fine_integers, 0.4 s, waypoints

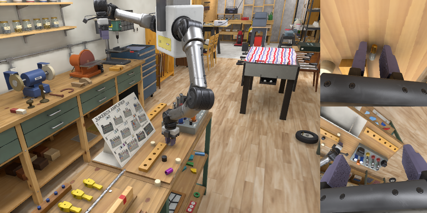R 415 -170 627, 0 0 -100, 0 -100 0, 94. L 149 228 32, 0 0 -100, -55 83 0, 26. Base. Camera 624 1345 808, -32 -86 -41, -93 36 -2
41527,-17040,62725,-31415,4,8,9400,14939,22843,3190,-9097,30037,47,2576,0,0,0

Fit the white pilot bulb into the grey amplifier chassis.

41528,-17036,62672,-31411,2,11,9400,14939,22843,2390,-8987,30062,40,0,25,4,6
